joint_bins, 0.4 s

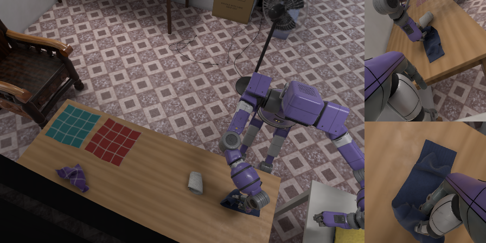R joints 115 9 -96 63 83 -93 -28, 550 -73 872, -9 -75 -66, 8 65 -75, 4, tips 16 32 126, 24 51 126, 6 51 125, -10 43 56. L joints 78 58 -25 88 99 -95 -54, 501 317 972, 1 0 -100, -26 97 0, 24, tips 15 -19 124, 15 -74 125, 7 -43 74, -10 -40 66. Torso joints 386. Base. Camera 964 -211 2184, -47 -21 -86, -43 90 1

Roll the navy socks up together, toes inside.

122 110 124 115 121 132 112 0 128 128 128 128 128 128 128 128 128 128 128 128 128 128 128 128 128 128 128 64 128 128 128 128 128 128 128 128 128 128 128 128 128 128 128 128
